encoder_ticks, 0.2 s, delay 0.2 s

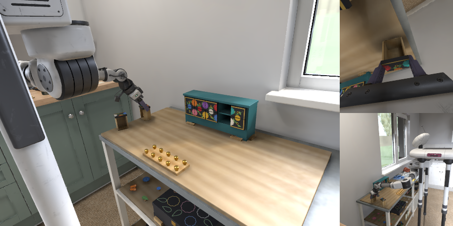R joints -100 88 102 103 -93 -50 -165, 674 342 85, 48 -13 -87, 27 96 1, 59. Torso joints 650. Base. Camera 99 -490 427, 63 69 -36, 71 -70 -8
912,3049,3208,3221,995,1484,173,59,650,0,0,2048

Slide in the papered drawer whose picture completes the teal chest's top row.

904,3071,3191,3271,1006,1473,181,44,650,0,0,2048
